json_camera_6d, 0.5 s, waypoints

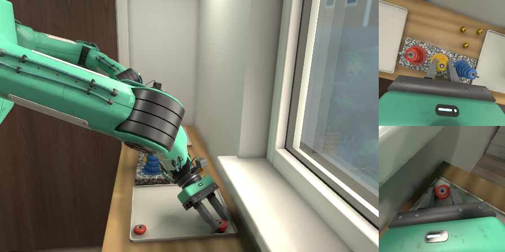R 81 256 833, 59 76 -28, -63 21 -75, 40. L -136 16 1169, 39 84 37, 24 29 -93, 26. Base. Camera 516, 2 -95 -30
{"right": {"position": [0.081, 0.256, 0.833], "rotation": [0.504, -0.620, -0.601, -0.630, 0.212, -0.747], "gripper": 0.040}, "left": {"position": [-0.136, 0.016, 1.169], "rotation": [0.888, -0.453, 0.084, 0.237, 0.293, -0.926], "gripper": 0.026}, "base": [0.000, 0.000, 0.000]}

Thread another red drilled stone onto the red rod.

{"right": {"position": [0.082, 0.260, 0.833], "rotation": [0.504, -0.620, -0.601, -0.630, 0.212, -0.747], "gripper": 0.040}, "left": {"position": [-0.136, 0.024, 1.172], "rotation": [0.890, -0.447, 0.087, 0.237, 0.292, -0.926], "gripper": 0.018}, "base": [0.000, 0.000, 0.000]}
